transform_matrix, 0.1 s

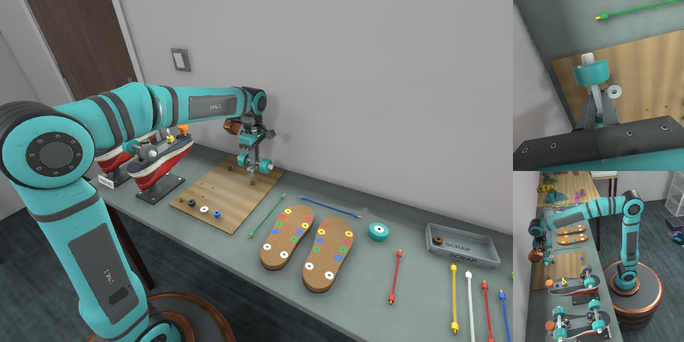R 626 -145 900, 0 0 -100, -99 16 0, 13. Camera -88 -463 1413, 74 33 -59, 37 -93 -5
matrix: -0.160 -0.987 0.000 0.626 -0.987 0.160 0.004 -0.145 -0.004 0.000 -1.000 0.900; gripper: 0.013

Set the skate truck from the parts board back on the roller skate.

matrix: -0.159 -0.987 0.001 0.623 -0.987 0.159 0.004 -0.111 -0.004 0.000 -1.000 0.958; gripper: 0.000
